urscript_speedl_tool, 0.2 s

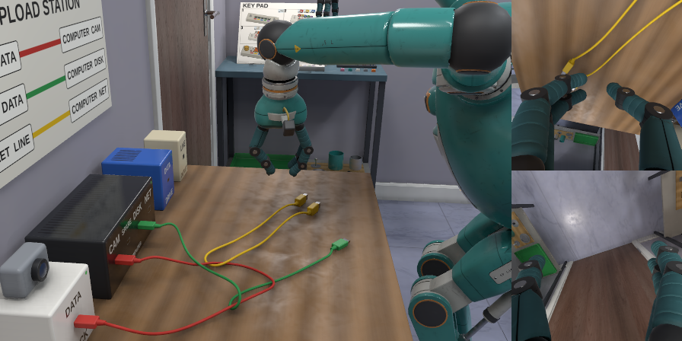R 228 175 1695, 0 100 0, -39 0 -92, 126, tips 0 -75 146, 12 74 147, -12 74 147. L 50 361 906, 5 98 18, -99 7 -8, 24, tips 0 21 146, 12 -20 147, -12 -20 146. Base. Camera 474, 0 38 93, 100 -1 0

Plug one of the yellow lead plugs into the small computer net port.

speedl(in_tool([0.000, 0.000, 0.000, 0.00, 0.00, 0.00]), a=5) # right
rq_move(0) # right
set_thumb([0.000, 0.000, 0.000]) # right
set_index([0.000, 0.000, 0.000]) # right
set_middle([0.000, 0.000, 0.000]) # right
speedl(in_tool([-0.044, -0.133, 0.065, 0.22, 0.10, 1.37]), a=5) # left
rq_move(207) # left
set_thumb([0.000, 0.000, 0.000]) # left
set_index([0.000, 0.000, 0.000]) # left
set_middle([0.000, 0.000, 0.000]) # left
set_base([0.000, 0.000, 0.00])
